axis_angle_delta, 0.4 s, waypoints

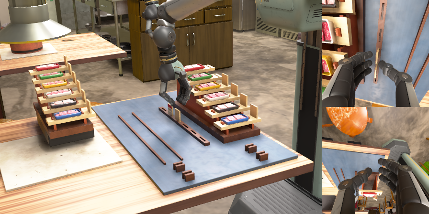R 449 -388 233, -6 25 -97, -97 -23 0, 15, tips 0 -17 145, 23 15 146, 0 15 146, -23 15 147. L 567 29 99, -15 0 -99, 99 0 -15, 14, tips 0 17 145, 23 -16 147, 0 -15 146, -23 -16 147. Base. Camera 1160 1335 616, -35 -87 -35, -92 39 -5

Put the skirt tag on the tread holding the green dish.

right position: 0.0 0.0 0.0; gripper: 1.5; thumb: 0.0 0.0 0.0; index: 0.0 0.0 0.0; middle: 0.0 0.0 0.0; ring: 0.0 0.0 0.0
left position: 0.0 0.1 -3.9; rotation: -0.99 0.17 0.00 0.4; gripper: 1.4; thumb: 0.0 0.0 0.0; index: 0.0 0.0 0.0; middle: 0.0 0.0 0.0; ring: 0.0 0.0 0.0
base: 0.0 0.0 0.0
